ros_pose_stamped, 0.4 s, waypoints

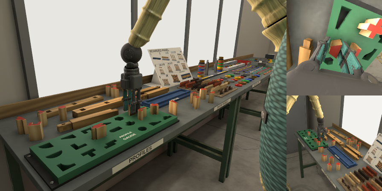R 658 -205 53, 0 0 -100, -94 34 0, 33. Base. Camera 300 518 354, 37 -88 -29, -92 -39 1
pose: {position: {x: 0.6579, y: -0.2053, z: 0.0532}, orientation: {x: 0.574, y: -0.819, z: 0.001, w: 0.000}}
gripper: {position: 0.0331}
base: {forward: 0.0000, left: 0.0000, turn_left: 0.000}

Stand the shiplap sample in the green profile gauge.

pose: {position: {x: 0.6609, y: -0.2101, z: 0.0843}, orientation: {x: 0.573, y: -0.820, z: -0.001, w: -0.002}}
base: {forward: 0.0002, left: 0.0000, turn_left: 0.001}
